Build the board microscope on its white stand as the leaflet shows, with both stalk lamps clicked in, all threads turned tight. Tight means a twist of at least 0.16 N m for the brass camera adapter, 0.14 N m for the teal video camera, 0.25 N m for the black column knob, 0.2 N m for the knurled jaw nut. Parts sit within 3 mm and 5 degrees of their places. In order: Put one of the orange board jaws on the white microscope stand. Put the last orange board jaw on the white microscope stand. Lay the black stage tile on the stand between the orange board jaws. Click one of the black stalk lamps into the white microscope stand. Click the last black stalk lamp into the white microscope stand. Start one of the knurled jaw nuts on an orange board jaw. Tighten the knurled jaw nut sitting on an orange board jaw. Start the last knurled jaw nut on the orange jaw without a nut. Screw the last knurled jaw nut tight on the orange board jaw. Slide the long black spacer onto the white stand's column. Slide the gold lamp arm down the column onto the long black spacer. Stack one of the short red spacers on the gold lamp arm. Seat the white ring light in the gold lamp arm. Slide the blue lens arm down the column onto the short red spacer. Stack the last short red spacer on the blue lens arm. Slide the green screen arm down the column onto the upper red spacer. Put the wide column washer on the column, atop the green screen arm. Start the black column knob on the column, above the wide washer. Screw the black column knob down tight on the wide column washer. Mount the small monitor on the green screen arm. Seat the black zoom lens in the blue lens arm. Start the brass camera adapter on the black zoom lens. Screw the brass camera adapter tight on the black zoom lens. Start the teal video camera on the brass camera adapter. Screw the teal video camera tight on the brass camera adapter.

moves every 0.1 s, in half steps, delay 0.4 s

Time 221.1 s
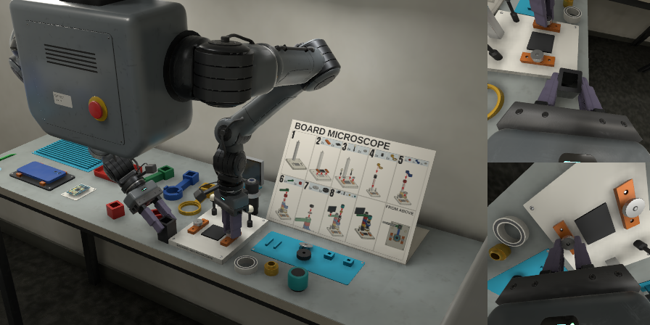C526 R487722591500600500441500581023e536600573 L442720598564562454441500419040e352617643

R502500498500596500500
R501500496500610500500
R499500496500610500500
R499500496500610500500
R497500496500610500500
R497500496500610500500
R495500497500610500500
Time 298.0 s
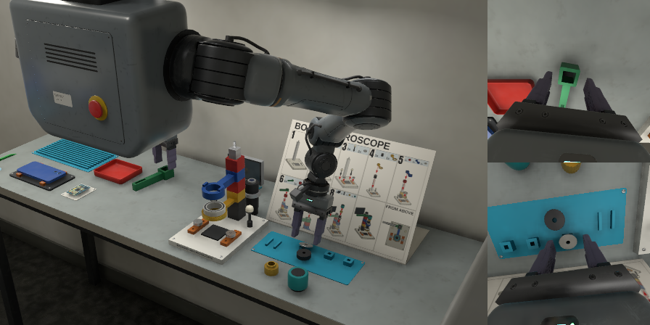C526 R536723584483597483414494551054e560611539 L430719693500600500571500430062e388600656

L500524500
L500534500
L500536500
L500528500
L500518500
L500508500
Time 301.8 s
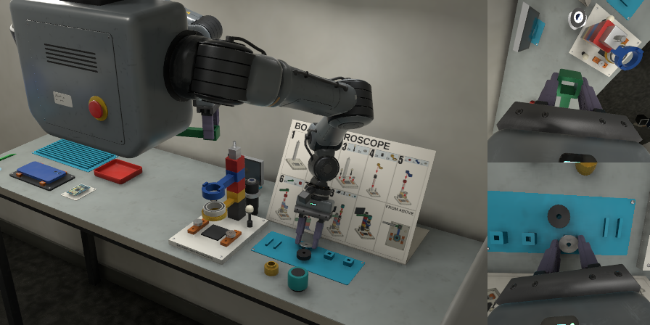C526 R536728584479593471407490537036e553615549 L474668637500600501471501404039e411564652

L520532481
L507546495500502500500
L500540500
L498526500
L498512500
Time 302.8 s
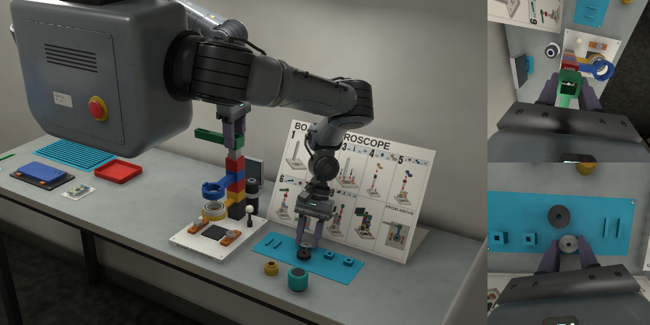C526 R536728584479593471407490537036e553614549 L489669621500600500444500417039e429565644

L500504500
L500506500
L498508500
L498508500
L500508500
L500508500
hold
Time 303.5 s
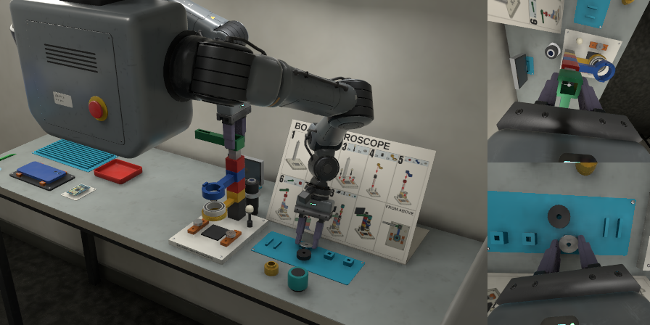C526 R536728584479593471407490537036e553614549 L490670621500600500444500417039e429566644

hold
hold
L500512500
L500526500
L500524500
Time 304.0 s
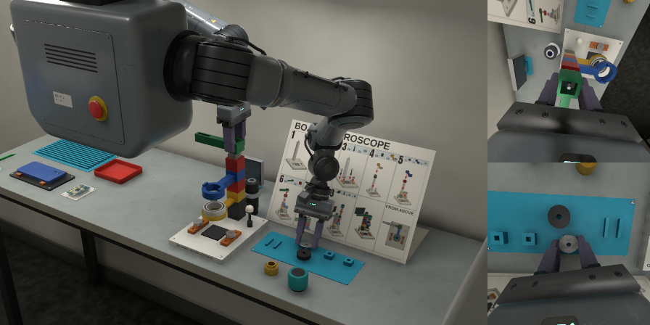C526 R536728584479593471407490537036e553614549 L490672621500600500444500417039e430567644

L500516500
hold
hold
hold
L500502500500500500510
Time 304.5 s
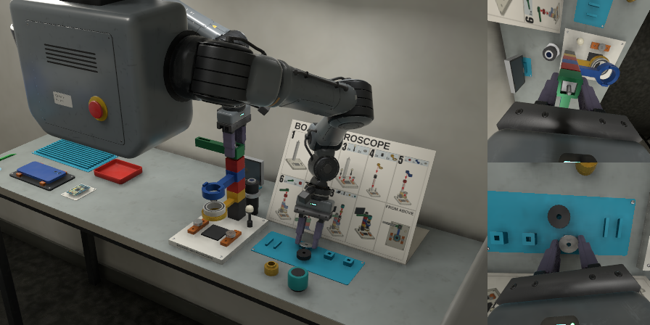C526 R536728584479593471408490537036e553614549 L490676621500600500444500417039e430569644

hold
hold
hold
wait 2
R500494500 L498490500
R498480500 L498472500
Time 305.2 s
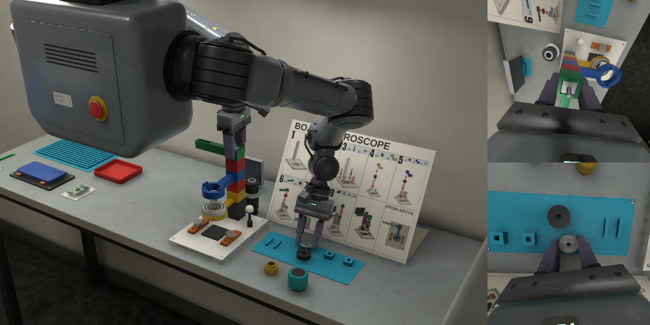C526 R536728584479593471407490537036e553614549 L490677621500600500444500417043e431570644

R493462507502498500500 L493460505
R482448517506496497500 L482460513
R463432525507492495500e516458502 L458472528
R448420536509490493500e512448512 L432490546e433478530
R441412543511488492500e503442524 L413502559500500500489
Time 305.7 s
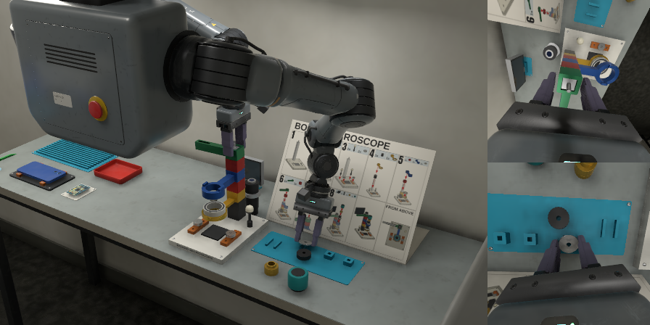C526 R535723584479594471407490536036e555612548 L489672621500600500444500417049e429567645

R439408543511488494500e497428535 L403506560500502500500
R441406541509488495500e491426536 L402512562
R441406541509488495500e483422537 L404520566
R439408541510488497500e477424540 L411532569
R439408543510488497500e468422543 L419548572500498500500e415540514
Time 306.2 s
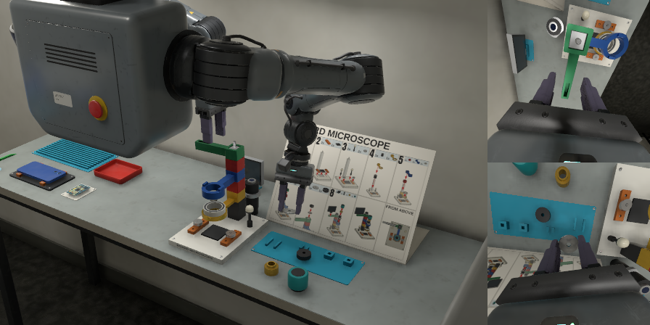C526 R522701594488597479404494526036e558596552 L470669634500600501444501417049e409562652

R439410543509488495500e467430535 L427558573e423558513
R439410543511488494500e460430534 L431560570e428566506
R441424543512488496500e454430533 L444550558500498500500e439562500
R446448546512490496500e452450533 L461534540e461542497
R452474547512494496500 L481518523e482520499
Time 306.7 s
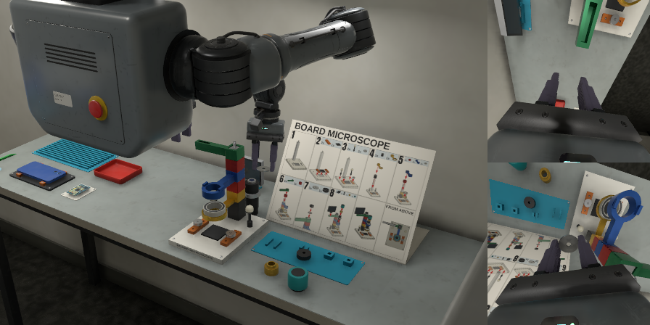C526 R505675606495599488401497514036e551576562 L446680653500600500444500417038e384570657

R460496544510496497500 L493506509e496508499
R472510532506498497500 Le500498500
R488518516
R499516504502500500500
hold
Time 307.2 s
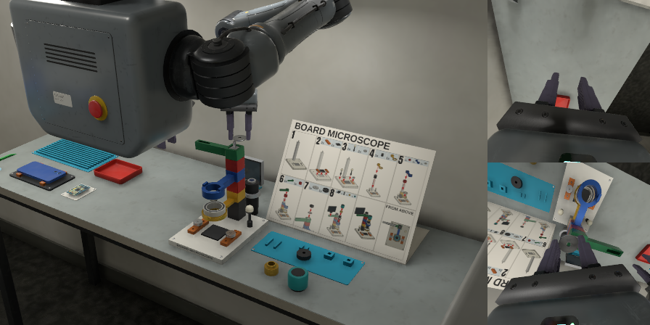C526 R491663619500600498400500506036e538565571 L437688663500600500445500416038e374579657

hold
hold
hold
hold
R498500498500498502500
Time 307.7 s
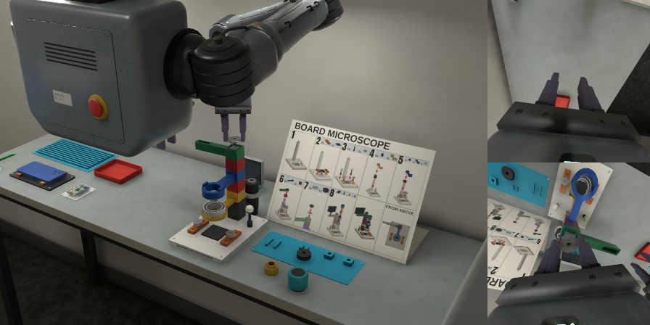C526 R489666621501600500400501506036e537566573 L437688663500600500445500416038e374579657

R498504498
R500508500
R500510500
R500510500
R500510500
R500510500
R500510500
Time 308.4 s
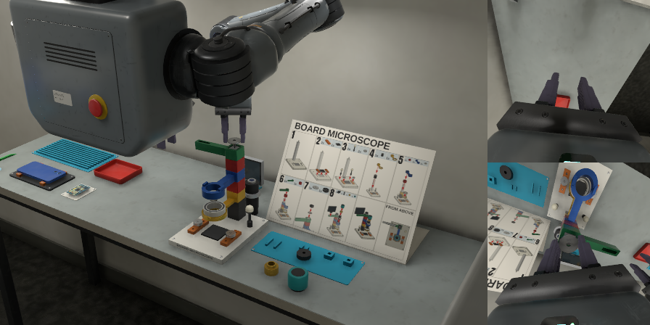C526 R489667621500600500400500505036e537567573 L437688663500600500445500416038e375579657

R500508500
R500508500
R500508500
R500506500
hold
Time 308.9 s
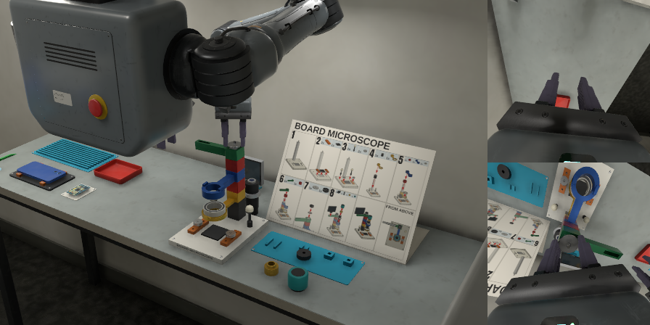C526 R489670621500600500400500505036e537569574 L437688663500600500445500416038e375579657

hold
R500502500500500500511
hold
hold
hold
R500500500
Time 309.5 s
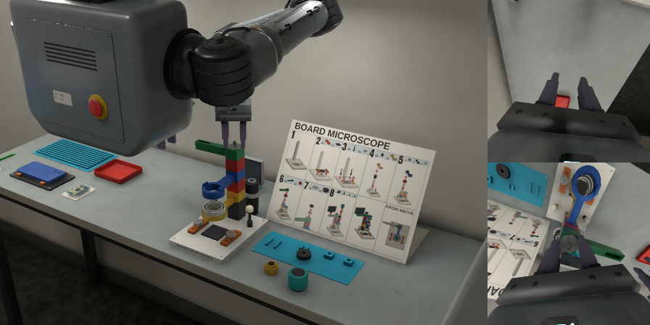C526 R489671621500600500400500505036e537570574 L437688663500600500445500416038e375579657

hold
R500492498500498500500
R501480494500494500500
R505480481500478500500
R511494464500454500500
R518510453500440500513
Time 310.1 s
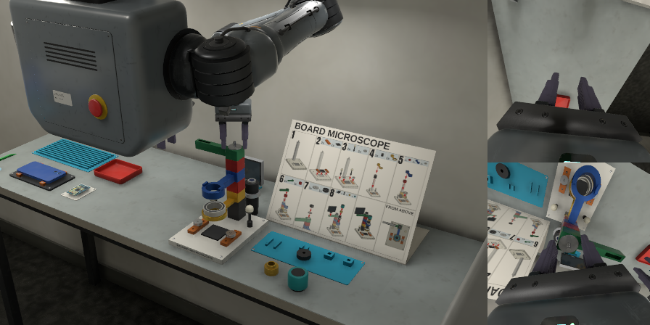C526 R489671621500600500400500505047e537570574 L437688663500600500445500416038e374579657

R522522455500436500500e521490479
R527530462500434500500e518492481
R529534466500434500500
R532536469500434500500
R532538471500434500500
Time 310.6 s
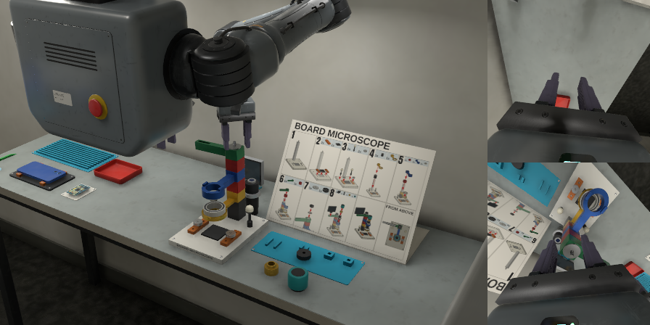C526 R491669613500600500403500474047e541567570 L437688663500600500445500416038e374579657

R532540471500434500500e512502488
R532540471500434500500e518514485
R532538469500434500500e531532475
R532540467500434500500e536550469
R532540469500432500500e537552464
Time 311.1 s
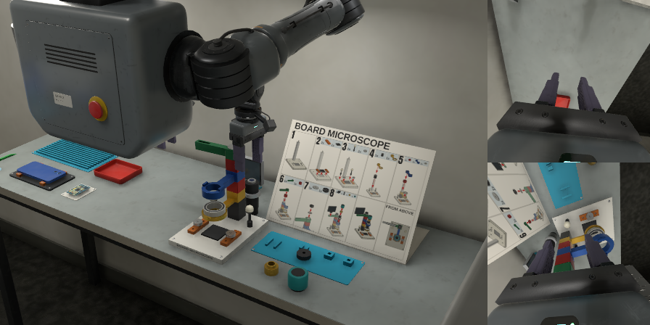C526 R500679604500600500438500421060e547567565 L437688663500600500445500416038e374579657

R532538471500432500500e530542468 L500500500
R532540471500434498500e526538468 Le500504500
R532540469500434500500e527542464 Le498506500
R530538470500434500500e527534462
R532538471502434500500e521536463 Le502492502
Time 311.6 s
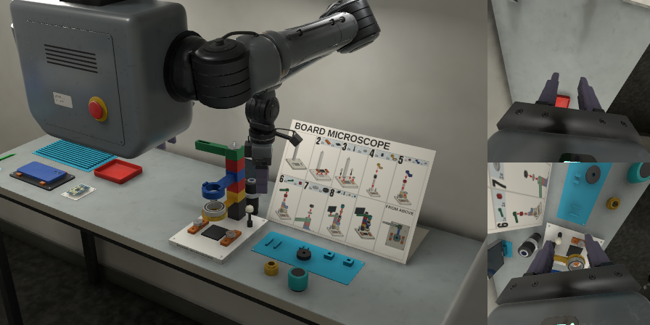C526 R509690595499600500498500400060e555576558 L437688663500600500445500416038e374579657

R532540471502434500500e521532461
R532540471500434500500e518538459
R532540471500432500500e517530461
R530540470500432500500e515528462
R532538471502434500500e514532456
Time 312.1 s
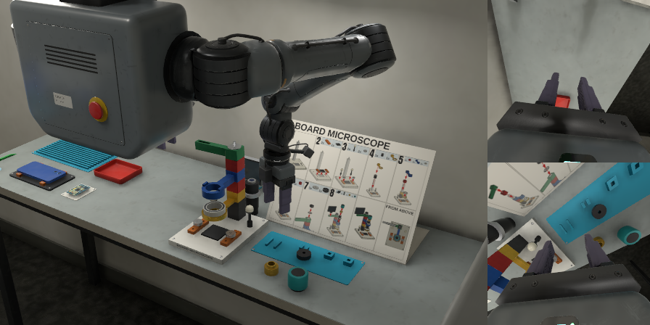C526 R518702586500600500563500422060e563588545 L437688663500600500445500416038e374579657

R532538469500434500500e512530458
R532538469500434500500e509526462
R531538473500438500500e507522467
R523532479500450500500e505516475
R514524486500470500500e502514484
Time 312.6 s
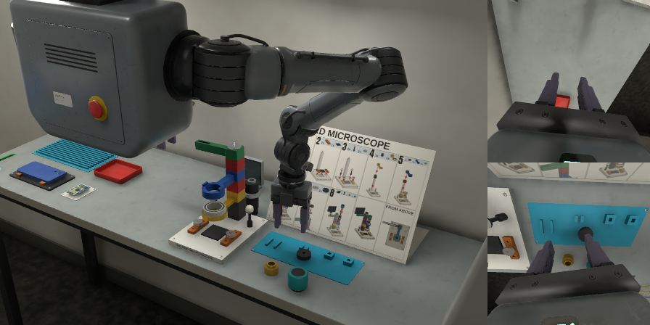C526 R527713578500600500597500476060e566597534 L437688663500600500445500416038e375579657

R505514493500486500500e501512490
Re501506494
hold
hold
R500500500
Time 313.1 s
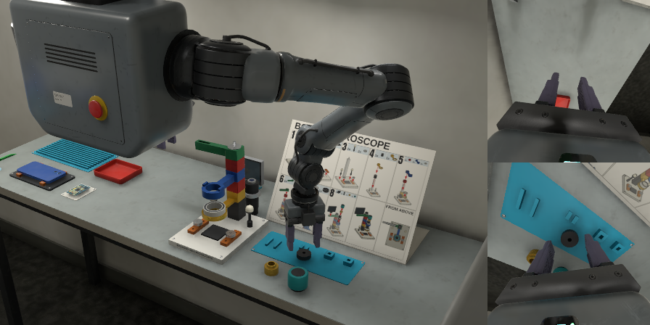C526 R534722572500600500598500520060e567602528 L437688663500600500445500416038e375579657

R500506500
R500514500
R500520500
R500526502
R500524502
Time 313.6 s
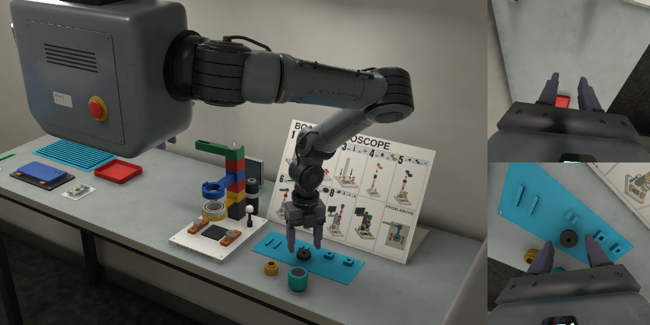C526 R534722572500600500598500521060e567602528 L437688663500600500445500416038e375579657

R500516500
R500508500
R500504500
hold
hold
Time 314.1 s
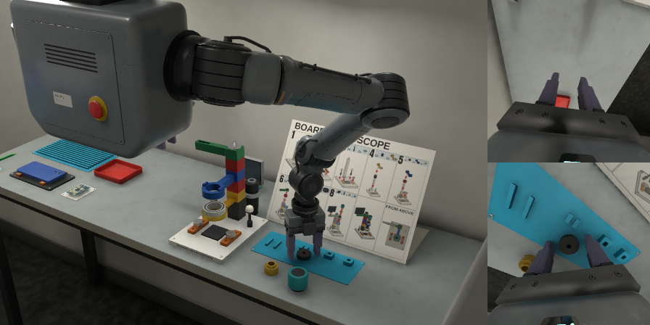C526 R534728572500600500598500521060e566606529 L437688663500600500445500416038e375579657

R500500500500500500467
hold
hold
hold
hold
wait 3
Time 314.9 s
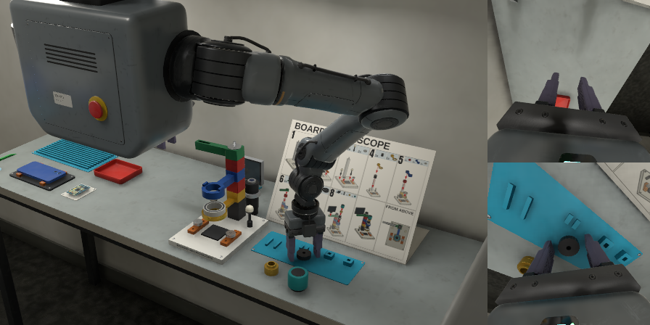C526 R534729572500600500598500521059e566606530 L437688663500600500445500416038e375579657

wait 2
R500486500
R498468502500496500500
R488452514500482500500
R474442528500466500500
R461432542500450500500e494456545
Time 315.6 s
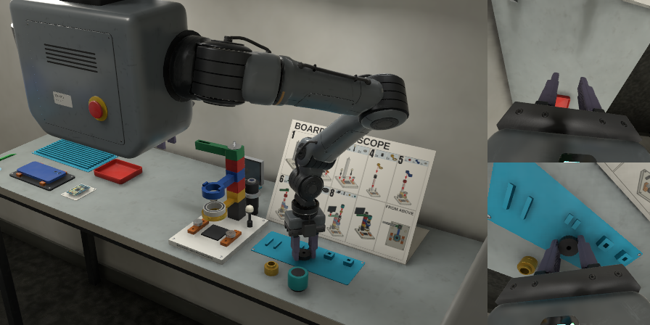C526 R533728572500600500598500521036e566606529 L437688663500600500445500416038e375579657

R456426549500438500500e488450556
R454424549500434500500e484448557
R452424549500434500500
R452422549498434500500
R454422547498434500500
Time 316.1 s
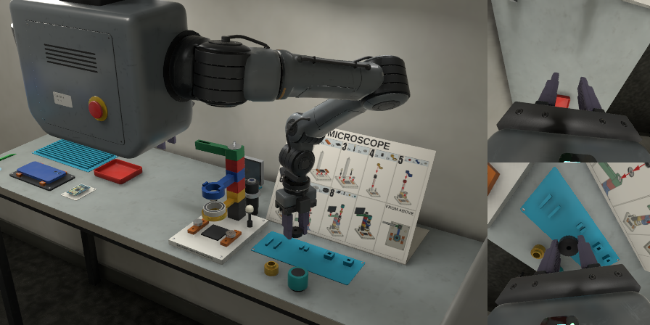C526 R526711580500600500583500555035e566595537 L437688663500600500445500416038e375579657

R454426549500434500500
R452426549500434500500
R452424549500434500500
R454424549500436500500
R456426549498436500500
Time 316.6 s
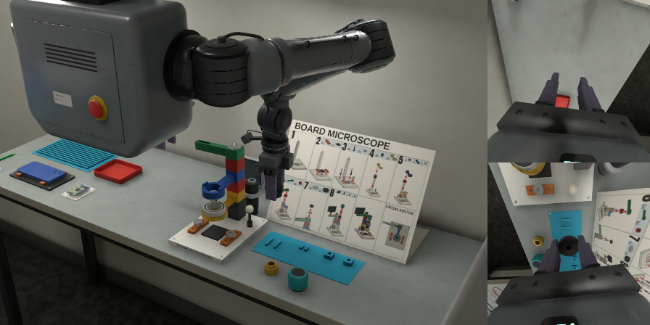C526 R514691593500600500539500592035e561583549 L437688663500600500445500416038e375579657

R454430549498434500500
R451440555500436500500e447448538
R450454558500438500500
R455476553500450500500
R464496545500464502500
